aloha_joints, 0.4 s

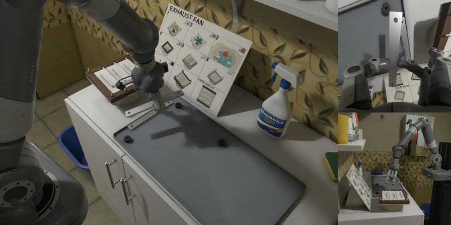R joints 14 18 22 123 -21 36 -57, 537 54 130, 17 3 -99, 43 90 10, 16, tips 0 -23 158, 30 95 176, 0 16 160, -30 100 175. Torso joints 782. Camera 26 -464 809, 53 47 -71, 65 -76 -2
[0.243, 0.312, 0.389, 2.147, -0.370, 0.630, -0.987, 0.10, 0.000, -0.023, 0.158, 0.030, 0.095, 0.176, 0.000, 0.016, 0.160, -0.030, 0.100, 0.175, 0.782]

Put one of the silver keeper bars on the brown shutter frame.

[0.076, 0.345, 0.417, 2.028, -0.437, 0.714, -0.881, 0.01, 0.000, -0.018, 0.156, 0.030, 0.095, 0.176, 0.000, 0.008, 0.156, -0.030, 0.099, 0.175, 0.782]
